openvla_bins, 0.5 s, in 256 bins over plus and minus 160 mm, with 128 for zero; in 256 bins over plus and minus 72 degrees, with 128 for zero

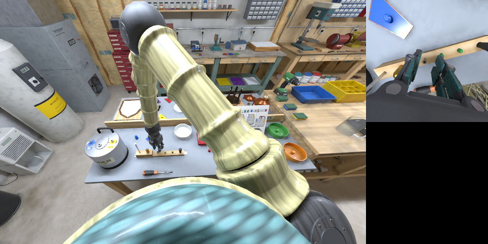R -179 181 884, 0 66 75, 87 37 -32, 34. Base. Head -20 48. Camera 871, 0 -67 -74

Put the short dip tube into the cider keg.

126 149 153 128 128 128 23 128 128 128 128 128
